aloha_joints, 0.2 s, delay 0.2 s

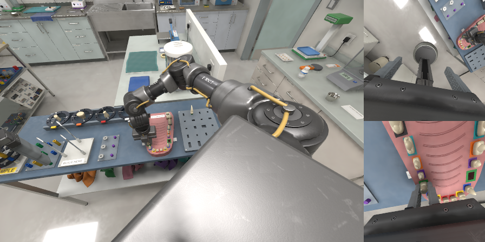R joints 77 26 -107 92 -68 -12 14, 495 -202 47, 0 0 -100, -62 -79 0, 17. L joints 138 20 -100 125 -67 40 -160, 371 112 463, 0 0 -100, 0 -100 0, 110. Torso joints 910. Base. Head -47 52. Camera 102 -55 716, 43 -45 -78, -73 -69 0
[2.407, 0.343, -1.746, 2.189, -1.167, 0.699, -2.788, 1.00, 1.346, 0.456, -1.868, 1.613, -1.180, -0.217, 0.238, 0.15, 0.910, 0.000, 0.000, 0.000, -0.813, 0.901]

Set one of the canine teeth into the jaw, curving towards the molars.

[2.407, 0.343, -1.746, 2.190, -1.166, 0.700, -2.787, 1.00, 1.344, 0.456, -1.869, 1.613, -1.178, -0.219, 0.237, 0.25, 0.910, 0.000, 0.000, 0.000, -0.813, 0.901]
